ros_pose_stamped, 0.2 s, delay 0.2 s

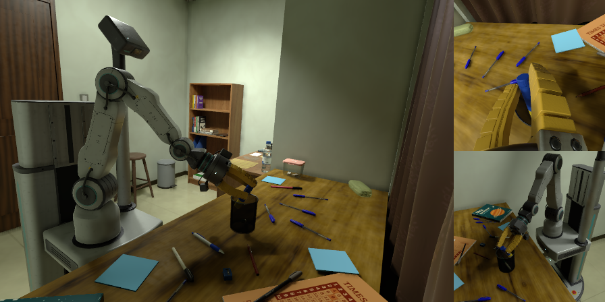R 479 258 132, 75 46 -47, 52 -85 1, 30. Camera 814 -390 403, -54 82 -21, 83 56 5
pose: {position: {x: 0.4789, y: 0.2577, z: 0.1324}, orientation: {x: -0.825, y: -0.236, z: -0.495, w: 0.137}}
gripper: {position: 0.0297}

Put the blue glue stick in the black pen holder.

pose: {position: {x: 0.4781, y: 0.2578, z: 0.1321}, orientation: {x: -0.825, y: -0.236, z: -0.496, w: 0.137}}
gripper: {position: 0.0447}
